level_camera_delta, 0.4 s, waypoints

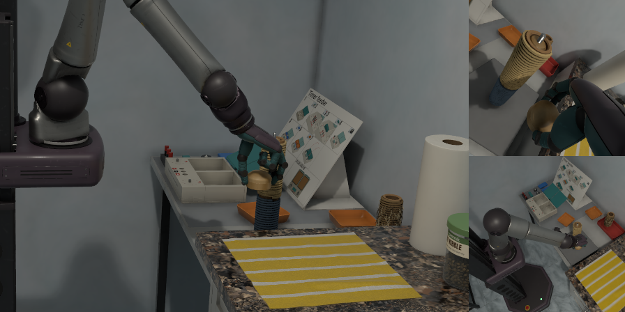R 95 549 1612, 1 100 0, 93 -1 36, 47, tips 15 16 124, 24 78 125, 6 79 125, -10 41 57, -22 41 51. Base. Camera 788, 2 30 95, 100 -8 0

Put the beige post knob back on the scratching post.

R501421502500405500485t502528493i498485497m500484496r500502499l500500499 B500500500
